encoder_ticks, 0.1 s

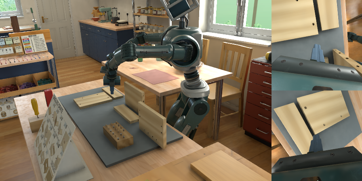R joints 86 42 -109 78 -69 41 -84, 579 -177 96, 25 46 -85, 89 24 39, 0. L joints 98 19 -121 88 -78 46 -20, 500 28 105, 10 -26 -96, -99 -13 -6, 0. Torso joints 415. Base. Camera 256 1607 737, 5 -93 -37, -100 -3 -5
3024,2525,809,2939,1260,2513,1087,0,3163,2265,671,3048,1157,2575,1822,0,415,0,0,2048

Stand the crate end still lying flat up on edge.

2961,2466,859,2817,1297,2494,993,0,3134,2213,654,2985,1136,2559,1904,0,415,0,0,2048
